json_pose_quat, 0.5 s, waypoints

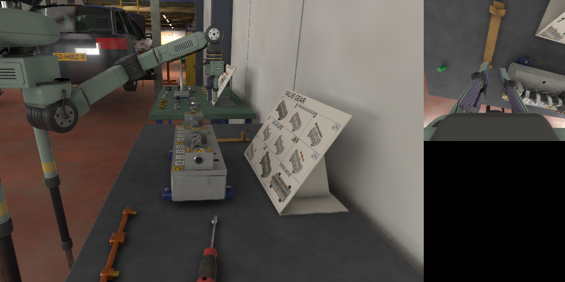R 760 265 208, 1 0 -100, 26 -96 0, 19. Base. Camera 658 -902 418, 8 94 -33, 100 -8 2
{"arm": {"position": [0.760, 0.265, 0.208], "rotation": [0.000, 0.991, 0.133, 0.003], "gripper": 0.019}, "base": [0.000, 0.000, 0.000]}

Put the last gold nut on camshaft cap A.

{"arm": {"position": [0.759, 0.264, 0.207], "rotation": [-0.001, 0.991, 0.135, 0.001]}, "base": [0.063, 0.093, 0.000]}
